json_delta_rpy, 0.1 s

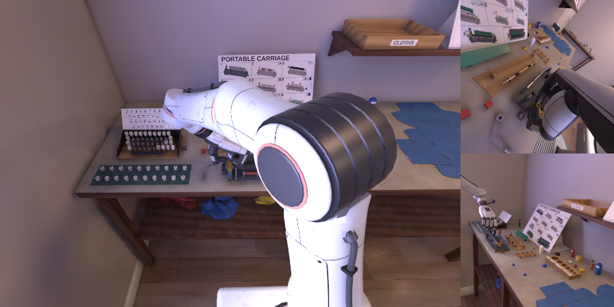R 541 142 63, -1 0 -100, 22 -98 0, 8, tips 28 45 154, 27 84 156, 9 64 89, -14 61 79, -31 60 72. Base. Camera 22 156 628, 71 -2 -71, -2 -100 0

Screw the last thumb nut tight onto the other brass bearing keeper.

{"arm": {"position": {"x": 0.4, "y": -0.6, "z": 0.4}, "rotation": {"roll": 0.2, "pitch": 0.0, "yaw": 8.0}, "thumb": {"thumb_x": -1.1, "thumb_y": 1.1, "thumb_z": 0.6}, "middle": {"middle_x": 0.0, "middle_y": -0.5, "middle_z": 3.6}, "ring": {"ring_x": 0.5, "ring_y": -2.5, "ring_z": 2.1}, "little": {"little_x": 0.9, "little_y": -2.0, "little_z": 1.6}}}
